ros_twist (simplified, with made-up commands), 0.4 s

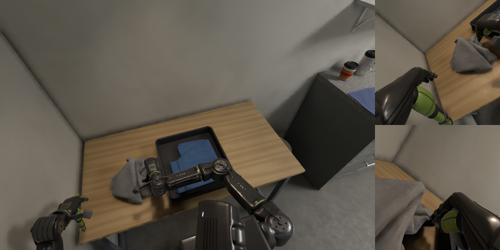R 532 205 74, 50 5 -87, 86 7 50, 0, tips 15 43 124, 22 50 126, 5 50 126, -12 47 122, -27 48 109. L 319 485 207, 0 0 -100, -100 0 0, 96, tips 15 12 123, 21 -106 124, 4 -106 125, -13 -107 122, -28 -104 102. Base. Camera -65 127 1029, 64 -16 -75, -29 -96 -4

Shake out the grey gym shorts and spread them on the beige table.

right_twist: {linear: {x: -0.004, y: 0.010, z: 0.059}, angular: {x: 0.00, y: -0.01, z: 0.06}}
right_gripper: {position: 0.000}
right_thumb: {thumb_x: 0.000, thumb_y: 0.000, thumb_z: 0.000}
right_index: {index_x: 0.000, index_y: 0.000, index_z: 0.000}
right_middle: {middle_x: 0.000, middle_y: 0.000, middle_z: 0.000}
right_ring: {ring_x: 0.000, ring_y: 0.000, ring_z: 0.000}
right_little: {little_x: 0.000, little_y: 0.000, little_z: 0.000}
left_twist: {linear: {x: 0.000, y: 0.000, z: 0.000}, angular: {x: 0.00, y: 0.00, z: 0.00}}
left_gripper: {position: 0.096}
left_thumb: {thumb_x: 0.000, thumb_y: 0.000, thumb_z: 0.000}
left_index: {index_x: 0.000, index_y: 0.000, index_z: 0.000}
left_middle: {middle_x: 0.000, middle_y: 0.000, middle_z: 0.000}
left_ring: {ring_x: 0.000, ring_y: 0.000, ring_z: 0.000}
left_little: {little_x: 0.000, little_y: 0.000, little_z: 0.000}
cmd_vel: {linear: {x: 0.000, y: 0.000}, angular: {z: 0.000}}
